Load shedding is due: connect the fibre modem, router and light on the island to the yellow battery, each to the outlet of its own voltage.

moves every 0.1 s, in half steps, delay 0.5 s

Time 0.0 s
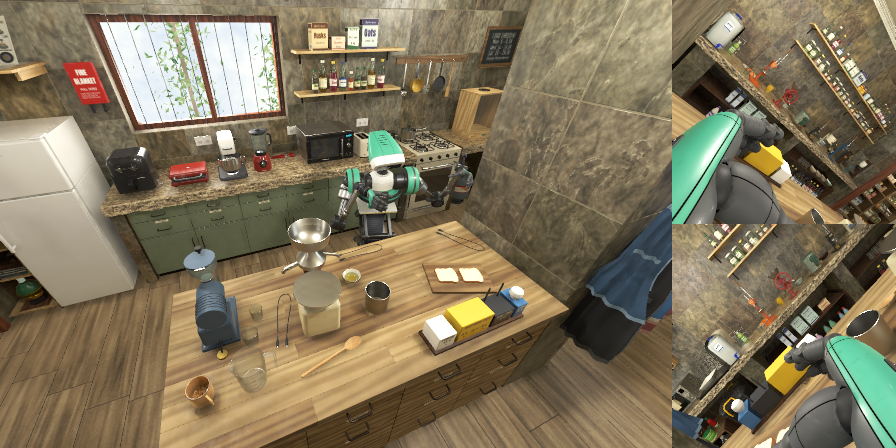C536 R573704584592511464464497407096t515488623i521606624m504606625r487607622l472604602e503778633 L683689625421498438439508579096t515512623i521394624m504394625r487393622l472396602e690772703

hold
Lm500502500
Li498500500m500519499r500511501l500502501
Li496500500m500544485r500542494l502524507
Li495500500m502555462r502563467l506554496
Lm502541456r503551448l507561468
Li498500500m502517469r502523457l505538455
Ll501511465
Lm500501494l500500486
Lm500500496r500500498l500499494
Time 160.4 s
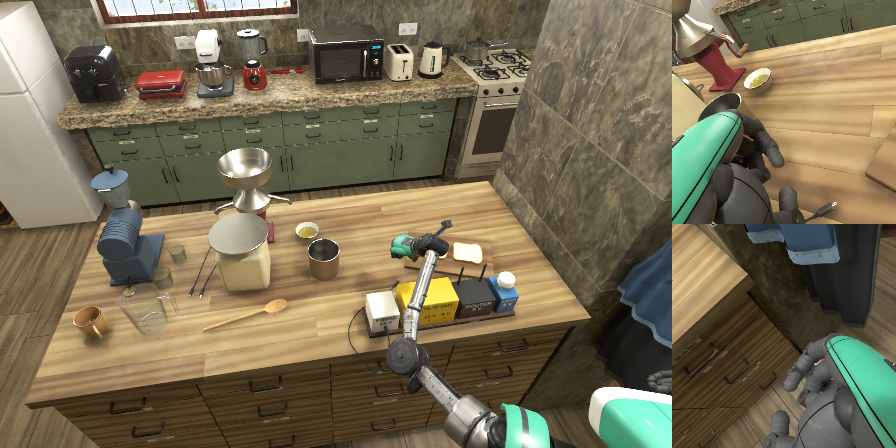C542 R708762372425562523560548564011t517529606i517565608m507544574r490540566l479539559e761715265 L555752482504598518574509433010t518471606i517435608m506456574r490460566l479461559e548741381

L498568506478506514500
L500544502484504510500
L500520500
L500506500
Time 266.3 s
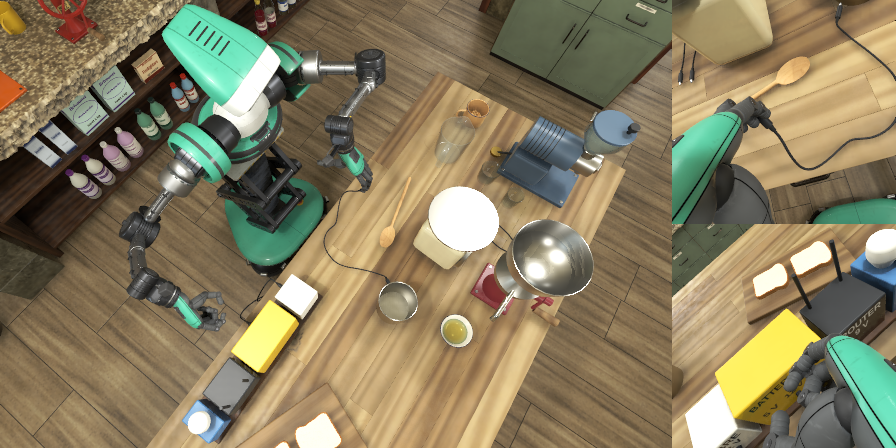C568 R425775295578554532515534407011t517529606i517565608m507544574r490540566l479539559e345793360 L508779398456590499414458528096t515536606i522370607m503370608r487369604l469375583e530750484

L532522510498468521500m522502498e503512525
L535520510498468521500e503514528
L537520512498468521500
L538524513498468521500
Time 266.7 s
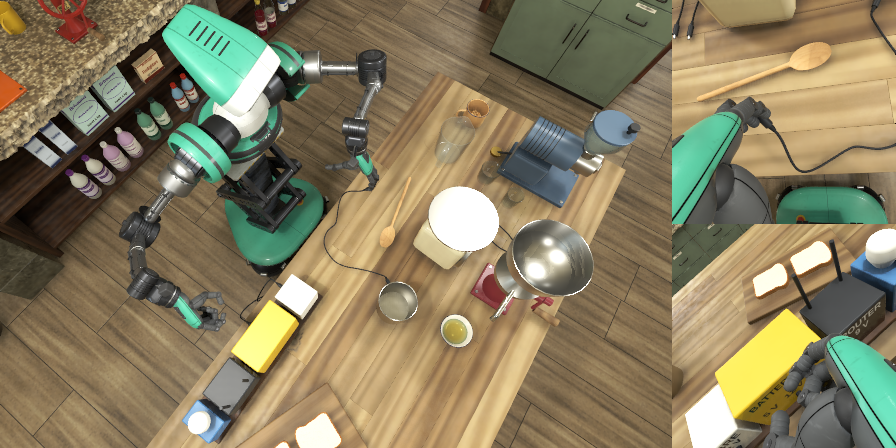C568 R425775296578554532515534407011t517529606i517565608m507544574r490540566l479539559e345793360 L513783399444582488417445511096t515536606i522370607m503369609r487369604l469375583e532755488

L539524512498470521500
L539524512500470523500
L539526515500468523500i478504498
L539528515498468521500
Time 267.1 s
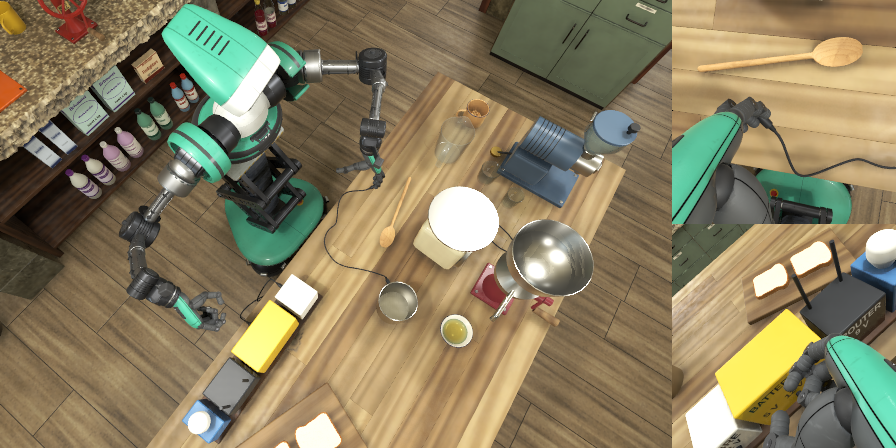C568 R425775296578554532515534407011t517529606i517565608m507544574r490540566l479539559e345793360 L521788401436571471428431491096t515536606i522370607m503370608r487369604l469375583e532759494

L539530515498468521500m522502498
L538530516498470521500
L531526514500474517500
L524520510500482511500
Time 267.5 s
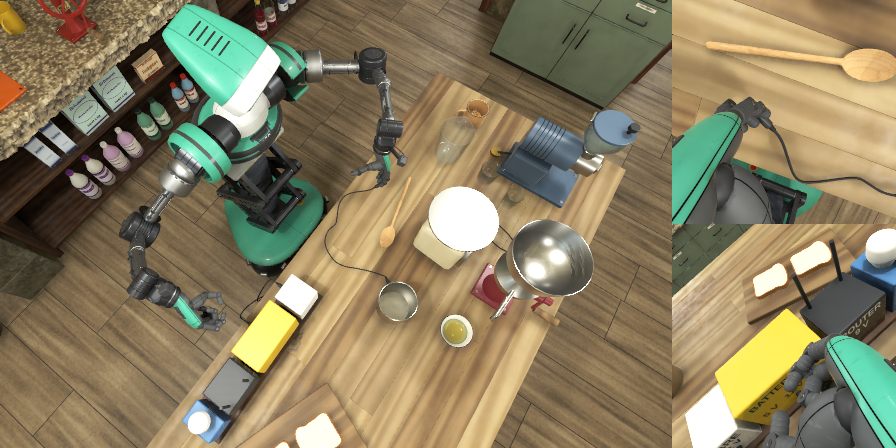C568 R425775295578554532515534407011t517529606i517565608m507544574r490540566l479539559e345793360 L528792403433561458442422478096t515536606i522370607m503370608r487369604l469375583e532763499

L513510504500490506500
L504504501500496503500i478505499
hold
hold
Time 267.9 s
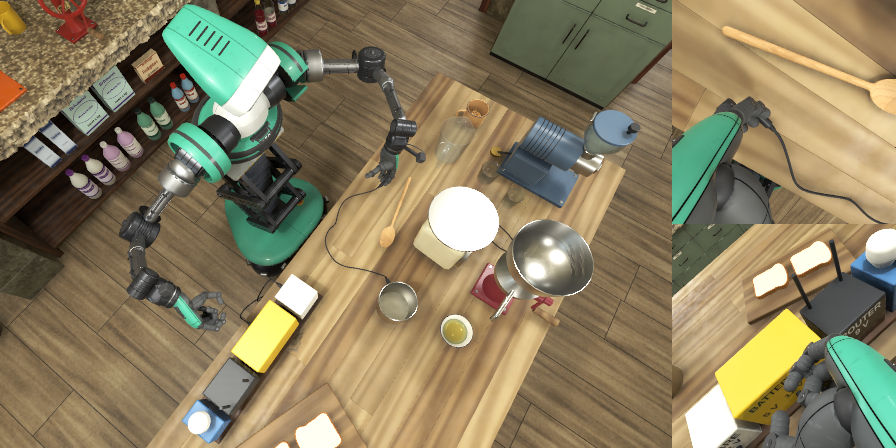C568 R425775296578554532515534407011t517529606i517565608m507544574r490540566l479539559e345793360 L536798405435551443460414468096t515536606i522370607m503369608r487369604l469375583e532768504

L500502500
L500504500
L499504501
L499504501
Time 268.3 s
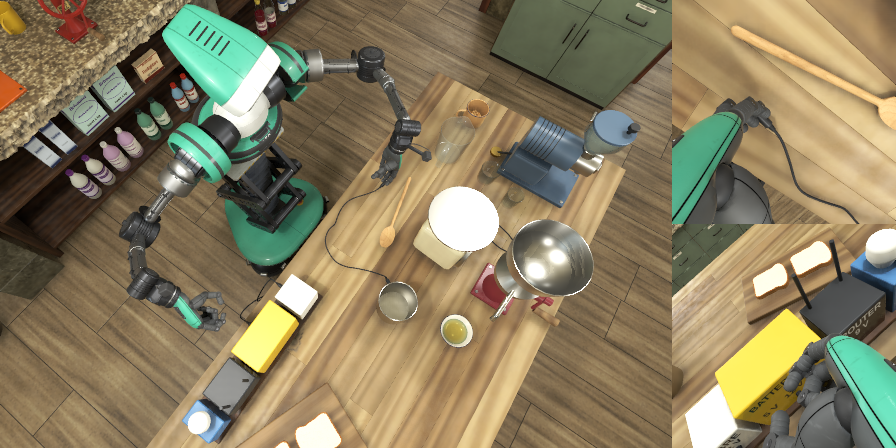C568 R425775296578554532515534407011t517529606i517565608m507544574r490540566l479539559e345793360 L538799406436549440464413466096t515536606i522370607m503369608r487369604l469375583e532769505

hold
L500502500i478506499
hold
hold
Lm522502499
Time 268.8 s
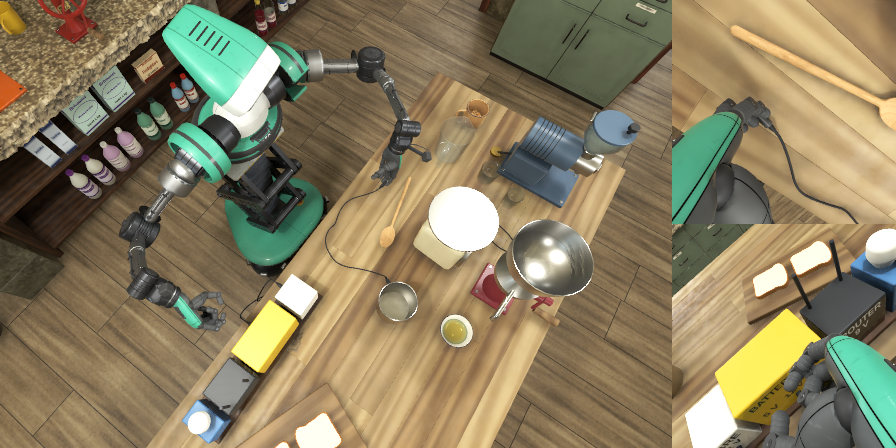C568 R425775296578554532515534407011t517529606i517565608m507544574r490540566l479539559e345793360 L538800406436549440464413466096t515536606i522370607m503369608r487369604l469375583e532769505

hold
Li499500500m501500500
Lt513491507i501497498m501498500
Lt539465513i504492495m502492500r499496499l499500500
